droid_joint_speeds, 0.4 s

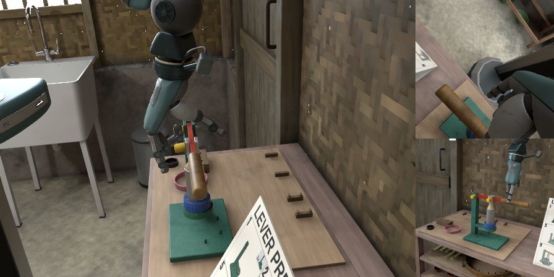R joints 15 35 90 65 146, 580 -132 282, 43 24 -87, -84 -24 -48, 71, tips 15 -12 123, 15 105 124, 6 43 74. Torso joints 750. Base. Camera 721 -727 584, -16 89 -42, 99 15 -7

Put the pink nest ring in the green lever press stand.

[-0.11, -0.38, 0.66, -0.56, -0.41, 0.26, 0.000, 0.000, 0.000, 0.000, 0.000, 0.000, 0.000, 0.000, 0.000, 0.000, 0.000, 0.000, 0.000]
